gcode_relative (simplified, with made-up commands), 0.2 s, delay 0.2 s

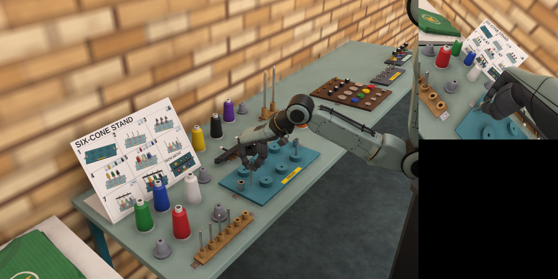R 363 302 971, 6 6 -100, 76 64 9, 0, tips 19 43 148, 22 65 150, 8 54 76, -14 52 68. Base. Camera -505 753 1667, 80 -29 -52, -38 -92 -7

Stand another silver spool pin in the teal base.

G91 G1 X31.2 Y-31.5 Z-0.6
